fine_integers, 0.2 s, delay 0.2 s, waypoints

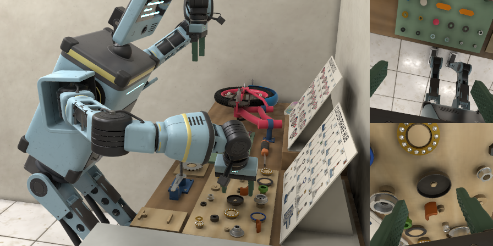R 582 -286 58, 0 42 -91, -100 1 0, 65. L 354 213 354, 0 0 -100, 0 -100 0, 110. Base. Camera 715 -1389 627, -24 92 -32, 97 25 -1
58173,-28632,5783,-19724,19957,4347,6450,35390,21323,35395,-31414,-46,-9,11000,0,0,0

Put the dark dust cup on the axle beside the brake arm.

57636,-28151,3583,-19675,19877,4306,5850,35432,21217,35391,-31414,-49,-16,11000,15,27,-1
